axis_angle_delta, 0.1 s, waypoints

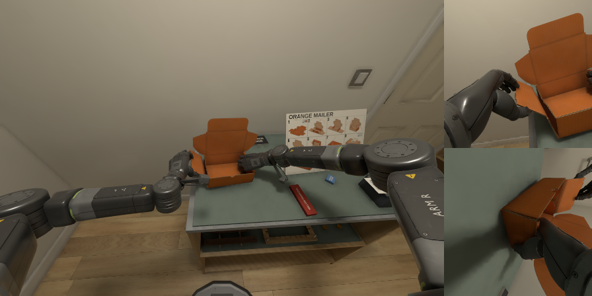R 630 -130 837, 75 9 -66, -27 95 -18, 4, tips 15 45 123, 20 65 123, 4 62 124, -12 63 121, -28 66 109. L 517 121 947, 58 -18 -80, -81 -23 -53, 52, tips 25 -14 124, 18 -82 125, 4 -81 126, -12 -81 122, -27 -83 109. Base. Head 0 38. Camera 95 0 1397, 76 0 -64, 0 -100 0

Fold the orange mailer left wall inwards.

right position: -0.3 0.1 -1.0; rotation: -0.47 0.35 0.81 0.5; gripper: 0.0; thumb: 0.5 3.2 -1.9; index: 0.0 -1.1 -0.2; middle: 0.1 -0.8 -0.3; ring: 0.0 -0.4 -0.1; little: 0.0 0.0 0.0
left position: -0.4 2.2 -1.2; rotation: -0.03 0.25 0.97 2.0; gripper: 4.0; thumb: 1.2 -0.9 -0.1; index: -0.4 0.5 -0.1; middle: 0.0 0.0 0.0; ring: 0.0 0.0 0.0; little: 0.0 0.0 0.0
base: 0.0 0.0 0.0
head: -0.8 -0.2
